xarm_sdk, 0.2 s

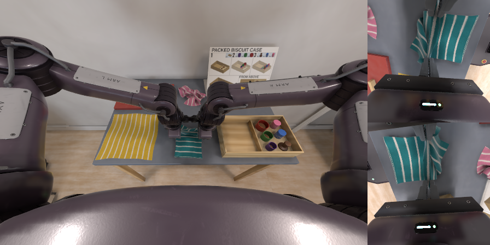R 425 -80 101, 24 7 -97, 97 -1 24, 7. L 431 28 94, 24 -10 -97, -97 1 -24, 2. Base. Head 0 56. Camera 127 0 629, 55 0 -83, 0 -100 0
right.set_servo_cartesian([424.7, -80.0, 100.9, 166.3, -4.1, 90.2])
right.set_gripper_position(51)
left.set_servo_cartesian([431.5, 28.1, 94.3, -166.1, -5.3, -91.8])
left.set_gripper_position(16)
base.move(0.0, 0.0, 0.0)
head.move(0.0, 56.0)

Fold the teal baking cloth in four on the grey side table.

right.set_servo_cartesian([405.5, -80.3, 91.6, 164.4, -3.9, 90.3])
right.set_gripper_position(43)
left.set_servo_cartesian([418.1, 29.7, 86.6, -164.1, -4.7, -92.0])
left.set_gripper_position(23)
base.move(0.2, 0.0, 0.0)
